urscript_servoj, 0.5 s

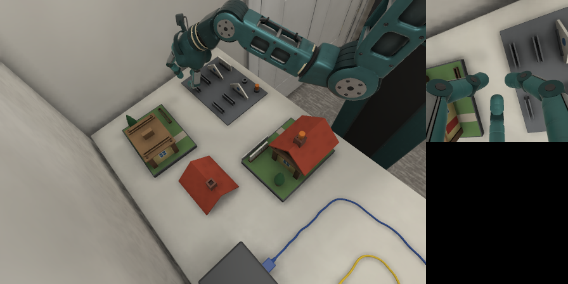R joints 59 4 106 13 -53 158, 330 -386 932, 15 -31 -94, -72 62 -32, 25, tips 0 -21 153, 18 10 153, -18 11 153. Torso joints 771. Base. Camera 493 116 1464, -17 -46 -87, -83 55 -13
servoj([1.0294, 0.0712, 1.8570, 0.2193, -0.9185, 2.7550])
rq_move(212)
set_thumb([0.000, -0.021, 0.153])
set_index([0.018, 0.010, 0.153])
set_middle([-0.018, 0.011, 0.153])
set_torso([0.771])
set_base([0.000, 0.000, 0.0000])

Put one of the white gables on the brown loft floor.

servoj([1.2197, -0.0671, 1.8220, 0.2347, -0.5821, 2.6149])
rq_move(210)
set_index([0.018, 0.011, 0.153])
set_middle([-0.019, 0.011, 0.153])
set_base([0.000, 0.000, 0.0005])
